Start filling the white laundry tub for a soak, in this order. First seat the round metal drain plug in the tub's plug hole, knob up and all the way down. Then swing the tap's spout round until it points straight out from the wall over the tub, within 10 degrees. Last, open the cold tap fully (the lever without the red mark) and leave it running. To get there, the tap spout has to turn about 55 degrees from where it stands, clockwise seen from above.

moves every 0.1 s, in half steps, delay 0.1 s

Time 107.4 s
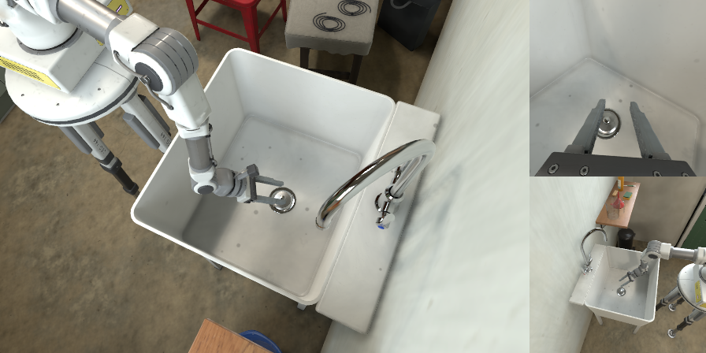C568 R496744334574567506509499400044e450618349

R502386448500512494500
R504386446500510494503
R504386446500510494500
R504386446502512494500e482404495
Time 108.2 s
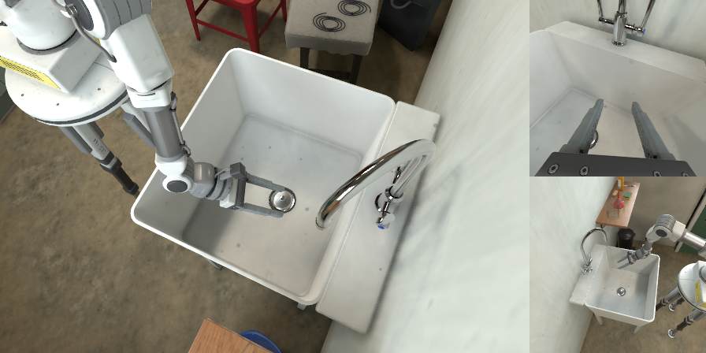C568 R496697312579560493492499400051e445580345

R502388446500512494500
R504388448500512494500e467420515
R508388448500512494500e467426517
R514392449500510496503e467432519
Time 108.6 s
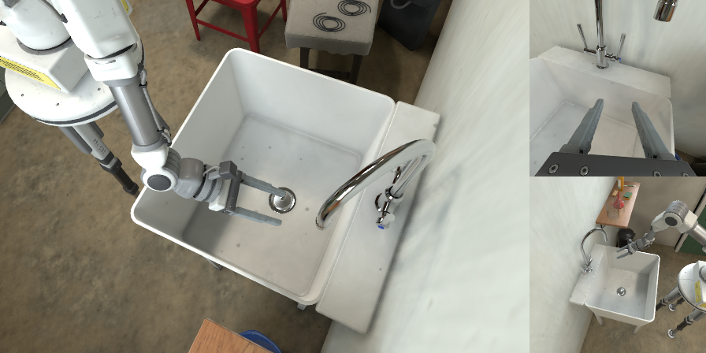C568 R497675301581557487484499401051e438564346

R522396449500510496500e467440517
R532402453500508496500e473452517
R550416460500506496500
R567430467500504498493
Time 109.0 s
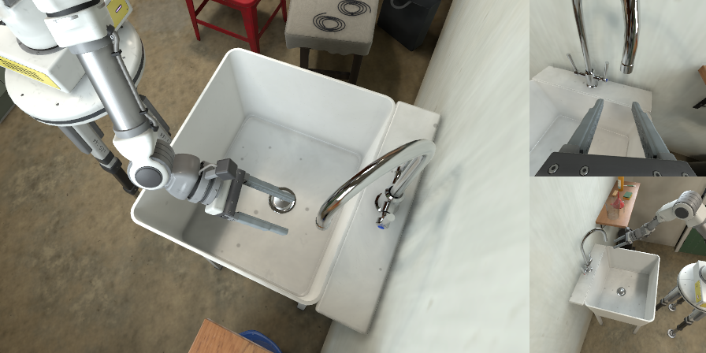C568 R502655292581555482478500402054e432552350

R575448475
R573458481500502500490
R555476486
R538484490
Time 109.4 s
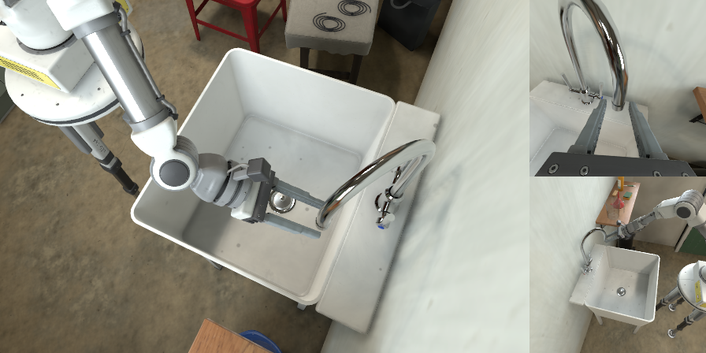C568 R515645287581555481477500403040e432550351

R518494495
hold
hold
R500500500500500498476
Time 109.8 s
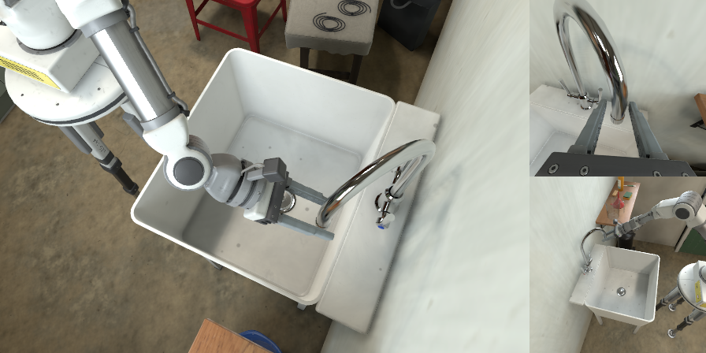C568 R519644286581555480476500403040e433551352

hold
hold
hold
hold
hold
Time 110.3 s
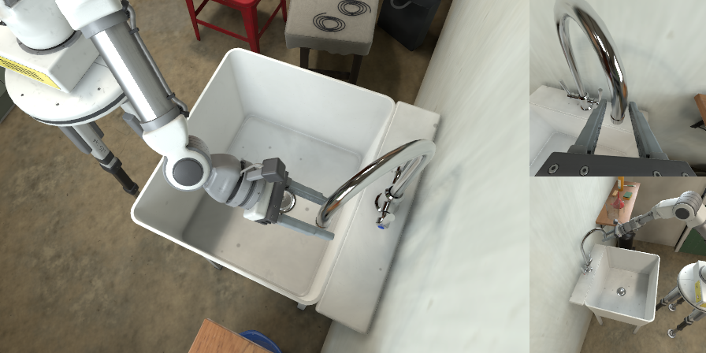C568 R519644286582554480476500403040e433551351

hold
hold
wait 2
R496502508500500502490
R491502518
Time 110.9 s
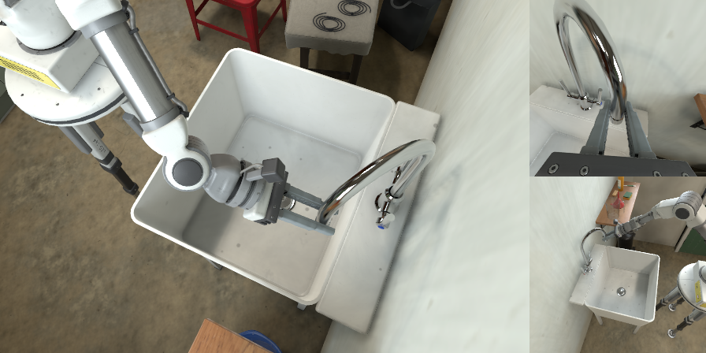C568 R519644286582554480476500403023e433551351

R482502537500498504500
R477502557500496506500
R475502575502496508500
R478502591502496510500
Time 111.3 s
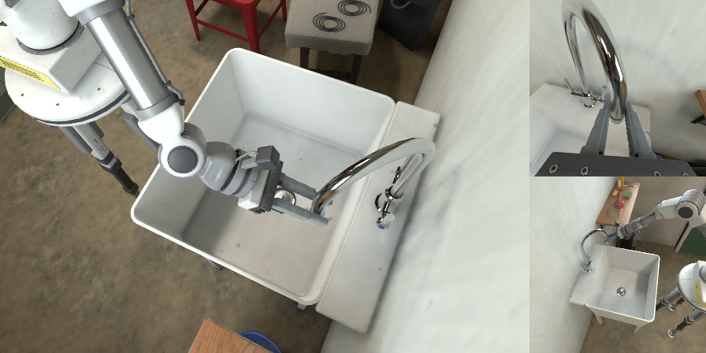C568 R516644292581555479475500403022e432547355

R486502599502494510500
R495502604500494510500
R507502604502496508500
R515502601502496508490
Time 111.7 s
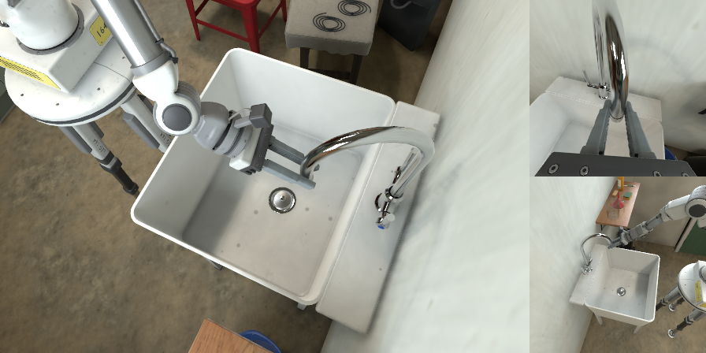C568 R512644308577560480475500403023e430540364

R520502591502494508490
R521502575500496508490
R520502555500496506500
R516502537
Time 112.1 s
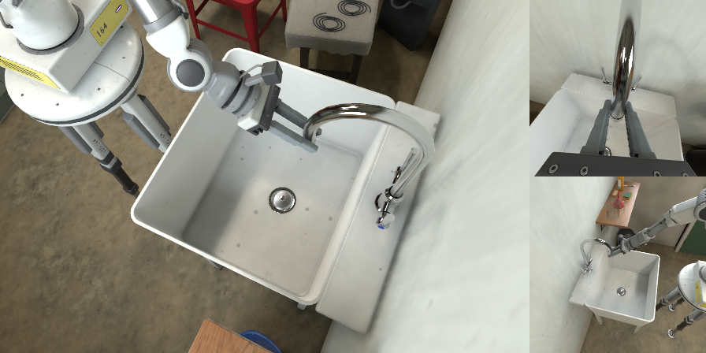C568 R514645325574564481475500403023e430536374

R511502520
R506500510500496500523
hold
hold
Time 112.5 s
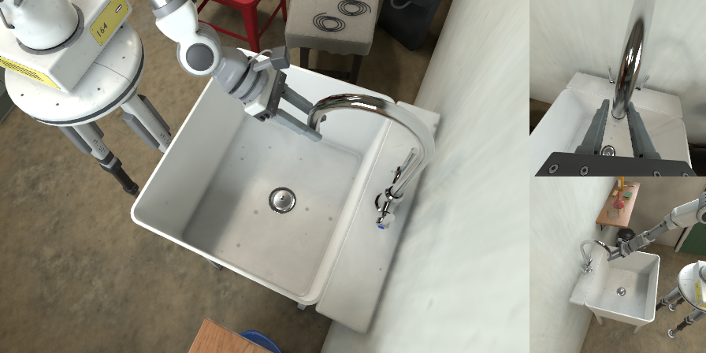C568 R516645330573565482476500403037e430536377

R500500498
hold
hold
hold
hold
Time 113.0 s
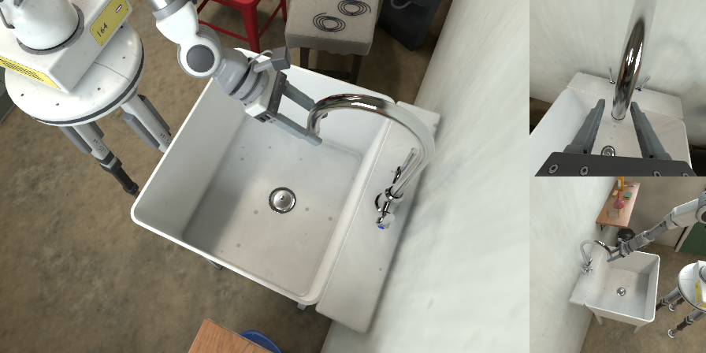C568 R516645330574565482477500403045e430536376

R490502502
R478506505
R456512510
R440516507
R429522481502502494500
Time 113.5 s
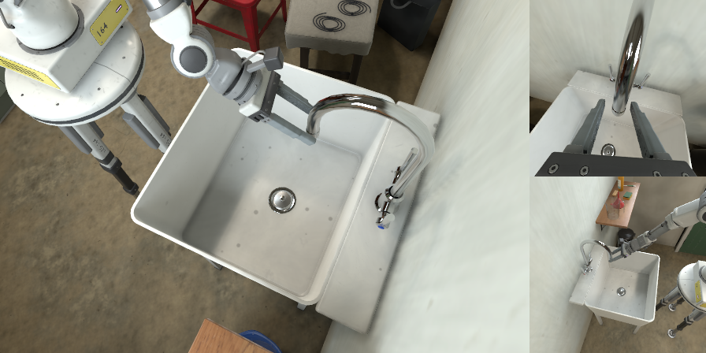C568 R512646331574565482477500403045e430535377

R432526447505506488500
R450528414507508484500
R473526397507510482500e521546429
R516524399507508484500e529558435
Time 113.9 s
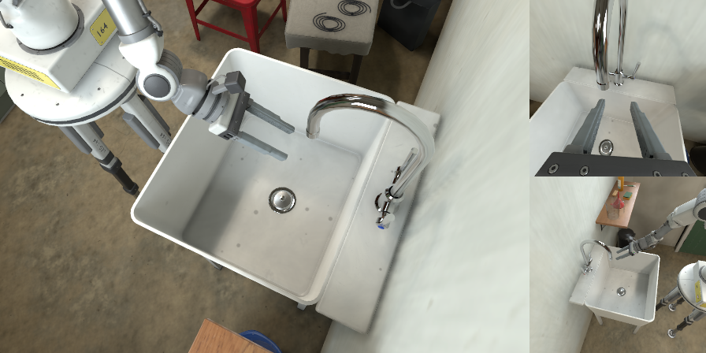C568 R500650323577561482474504404045e430537371

R554528414505506486497
R587526436504504490500
R602526453502504494497
R612522463
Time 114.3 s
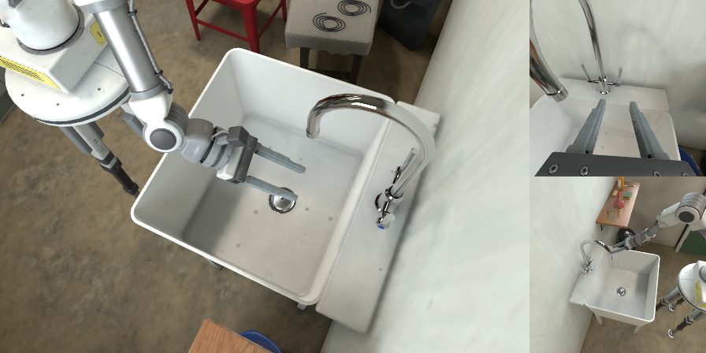C568 R508656306582554481470511405042e436549360

R613524469500502498500
R611524469500502496500
R609526473500502496494
R601532473
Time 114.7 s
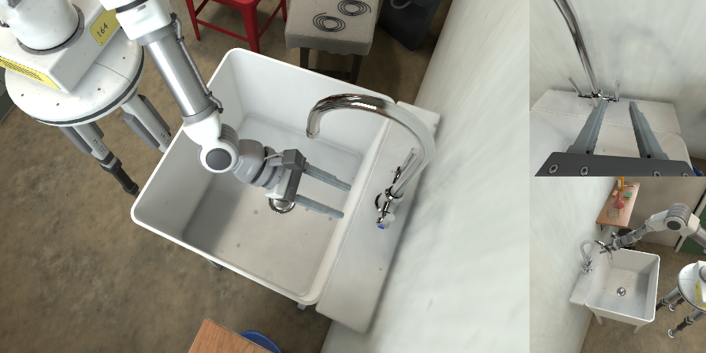C568 R529660299583552480470512405041e443562356

R591536478500502500496
R573534483
R557530487500502500497
R540522492
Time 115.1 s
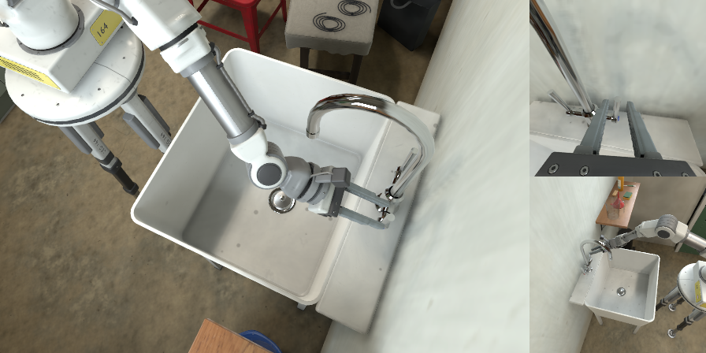C568 R546667294583552480469512406031e448576352

R524514495500500498500
R512504497
hold
hold
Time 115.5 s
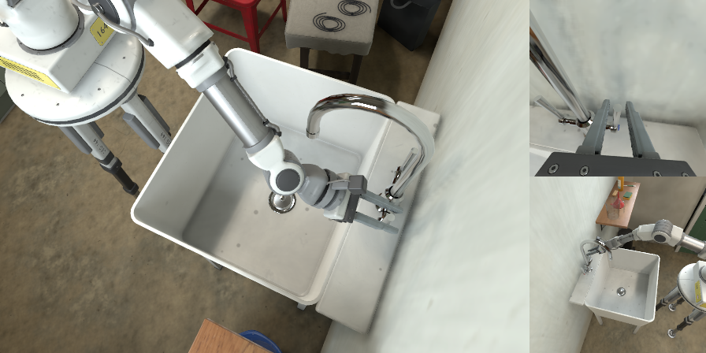C568 R552670293583551479469513406028e449583350

R500500502500500500472
hold
R500500500
hold
